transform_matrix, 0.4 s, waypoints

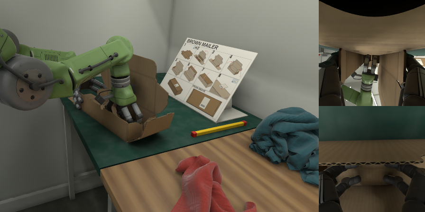R 491 -56 4, 14 1 -99, -3 100 1, 46, tips 19 -31 131, 18 31 130, -18 31 131, -18 -31 131. L 485 140 28, 2 -90 -44, 100 2 0, 116, tips 18 67 149, 18 -64 150, -18 -63 150, -18 66 149. Base. Camera 77 -632 371, 65 66 -38, 73 -68 9
right matrix: -0.990 -0.027 0.140 0.491 -0.026 1.000 0.009 -0.056 -0.140 0.005 -0.990 0.004; gripper: 0.046; thumb: 0.019 -0.031 0.131; index: 0.018 0.031 0.130; middle: -0.018 0.031 0.131; ring: -0.018 -0.031 0.131
left matrix: -0.011 1.000 0.020 0.485 0.436 0.023 -0.899 0.140 -0.900 -0.001 -0.437 0.028; gripper: 0.116; thumb: 0.018 0.067 0.149; index: 0.018 -0.064 0.150; middle: -0.018 -0.063 0.150; ring: -0.018 0.066 0.149
base: 0.000 0.000 0.000

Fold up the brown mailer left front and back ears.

right matrix: -0.990 -0.024 0.141 0.492 -0.023 1.000 0.007 -0.056 -0.141 0.004 -0.990 0.003; gripper: 0.049; index: 0.018 0.034 0.135
left matrix: -0.012 1.000 0.017 0.486 0.436 0.020 -0.899 0.139 -0.900 -0.004 -0.437 0.028; gripper: 0.100; thumb: 0.018 0.053 0.152; index: 0.018 -0.041 0.153; middle: -0.018 -0.041 0.152; ring: -0.018 0.043 0.153
base: 0.000 0.000 -0.001
